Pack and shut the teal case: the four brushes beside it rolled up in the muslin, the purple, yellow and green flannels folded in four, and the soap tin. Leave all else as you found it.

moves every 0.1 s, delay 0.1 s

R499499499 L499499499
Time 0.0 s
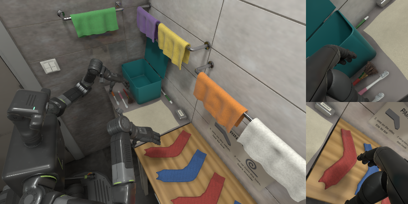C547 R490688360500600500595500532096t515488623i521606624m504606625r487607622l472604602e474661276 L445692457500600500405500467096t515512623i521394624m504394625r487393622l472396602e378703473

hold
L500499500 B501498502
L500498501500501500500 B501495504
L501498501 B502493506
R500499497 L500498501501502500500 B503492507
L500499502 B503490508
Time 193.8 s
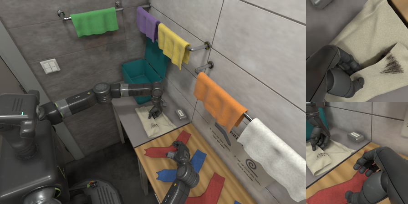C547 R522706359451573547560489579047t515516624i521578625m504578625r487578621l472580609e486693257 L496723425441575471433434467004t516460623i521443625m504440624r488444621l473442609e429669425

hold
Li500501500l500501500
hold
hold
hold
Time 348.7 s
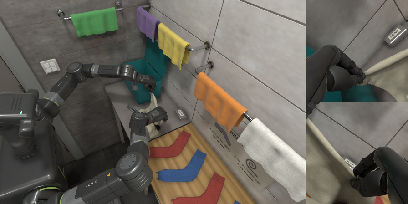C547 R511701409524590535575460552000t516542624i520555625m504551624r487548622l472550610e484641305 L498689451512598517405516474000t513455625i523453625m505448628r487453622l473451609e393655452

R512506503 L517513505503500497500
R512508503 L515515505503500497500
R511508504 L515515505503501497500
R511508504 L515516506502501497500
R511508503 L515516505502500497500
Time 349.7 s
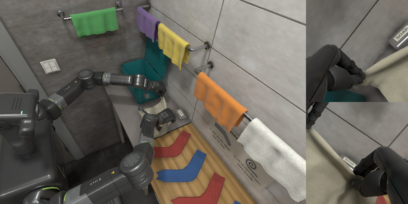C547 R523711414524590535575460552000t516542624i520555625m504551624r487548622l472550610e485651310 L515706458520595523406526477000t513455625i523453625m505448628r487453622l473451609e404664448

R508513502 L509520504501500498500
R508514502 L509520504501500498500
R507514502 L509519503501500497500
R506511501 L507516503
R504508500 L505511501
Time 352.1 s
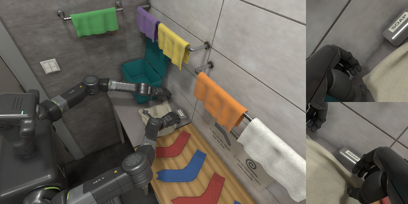C547 R528720416524590535575460552026t515526625i521567625m504567625r487567621l472570609e484658313 L521719461525594524407530478026t515474624i521433625m504433625r487432622l472430609e408672445

Lt500499500
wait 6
R501495499 L500495498
R503491499 L500491497500501500500
R505485499e501500499 L501486497
R506482499e501499498 L500483497
R505481498 L498481496
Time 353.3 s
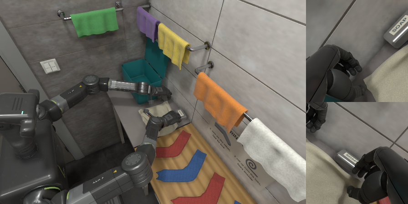C547 R530716417524590535575460552026t515526625i521567625m504567625r487567621l472570609e485657312 L521716461525594524407530478025t515473624i521433625m504433625r487432622l472430609e408670445

R502480497500500501500 L495482494
R496480494498499502500 L488482490498501501500
R490479490497498503500 L482482487497501502500e487488508
R486480487496498503500 L477482485496501502500
R484481485496498503500 L475483483496502503500
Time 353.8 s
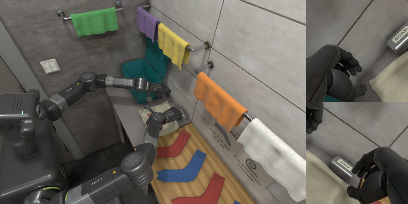C547 R528707414521592533575463554026t515526625i521567625m504567625r487567621l472570609e485648309 L516708457524595521407528478025t515473624i521433625m504433625r487432622l472430609e402665449

R482484485496497504500 L474486482495502503500
R480487484496497504500 L473488482496501503500
R477493484496498504500 L470493481496500502500
R475498482496499504500 L467496481497500502500e477496509
R474501481496499504500 L466499481497500503500e477495508
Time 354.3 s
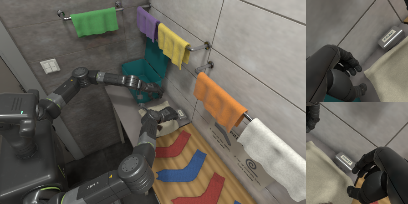C547 R518702407514595527575472560026t515526625i521567625m504567625r487567621l472570609e485640302 L502702448521597514405523478025t515473624i521433625m504433625r487432622l472430609e390662454

R474501481496499503500 L466500481497500503500
R473502481496498503500 L466501480497500503500
R474501482496498504500 L467501481
R478501485496499504500 L472500484498500502500
R484501488 L480500488498500502500
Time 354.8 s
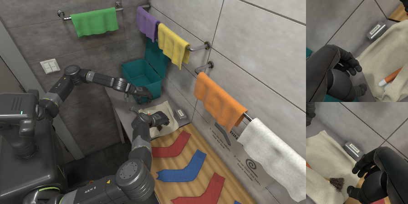C547 R505703398508597521575480563026t515526625i521567625m504567625r487567621l472570609e485636296 L485703439517598511404519477025t515473624i521433625m504433625r487432622l472430609e379662458

R491500493498500501500 L489499493
hold
hold
L500499499
hold
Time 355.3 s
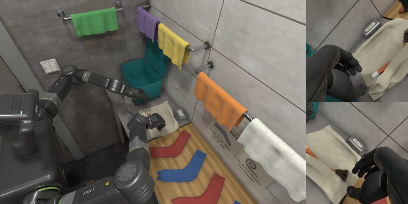C547 R502703395506598519576483563026t515526625i521567625m504567625r487567621l472570609e485635295 L481703437515598509404517477025t515473624i521433625m504433625r487432622l472430609e377662458

hold
hold
R499499499
hold
R499499499
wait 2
L500500498500500501500t500502500i500499500m500499500r500499500l500499500
L501502498499499502500
L501504497499498503500t500501500i500499500
L501504497499498504500t500503500i500497500m500497500r500497500l500497500
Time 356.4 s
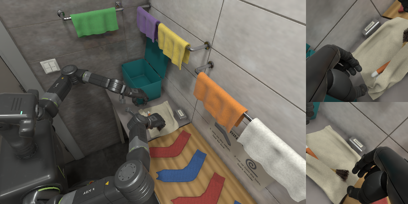C547 R501703396506598519576483563026t515526625i521567625m504567625r487567621l472570609e485635295 L481704437514599508404515476028t515475624i521432625m504432625r487432622l472430609e378662458

L502504498499499504500
L502504498499499504500t500502500
L501504498499499504500
L501504498500498504500
L501505498499498504500
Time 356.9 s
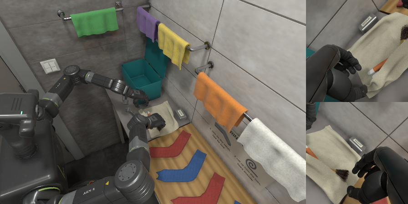C547 R501703396506598519576483563026t515526625i521567625m504567625r487567621l472570609e485635295 L482707436506600507404508474033t515477624i521430625m504429625r487429622l472427609e382662457

L502505497499498504500
L502505498499499504500t500502500i500497500m500498500r500498500l500497500
L501504498499499504500
L501504498499499504500t500502500i500498500
L501504498499498503500e507498498
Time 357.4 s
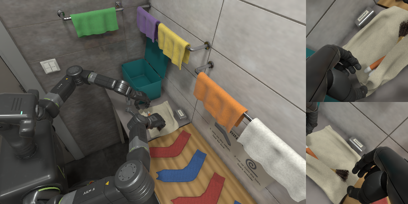C547 R501703396506598519576483563026t515526625i521567625m504567625r487567621l472570609e485635295 L482710435499600505404500471036t515479624i521427625m504427625r487427622l472424609e386662456

L501505497499498503500e509496497
L501504498499498504500e509498497
L501504498499499504500
L501505498500499503500
L501505498
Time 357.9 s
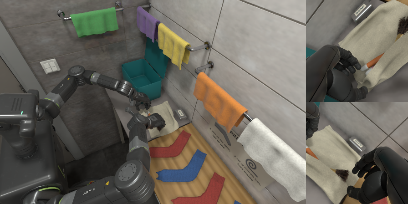C547 R501703396506598519576483563026t515526625i521567625m504567625r487567621l472570609e485635295 L483713435493600503405494468037t515479624i521427625m504427625r487427622l472424609e390662454

L500505499
L499505498
L499505498
L500504498
L500504499
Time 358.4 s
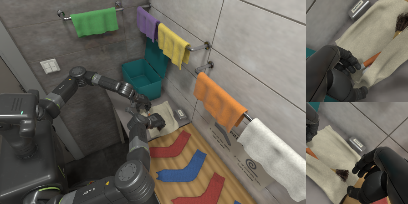C547 R501703396506598519576483563026t515526625i521567625m504567625r487567621l472570609e485635295 L483716435492600503406493468037t515479624i521427625m504427625r487427622l472424609e390663454

L500505499
L500505499
L500505499
L500505498
L499504498
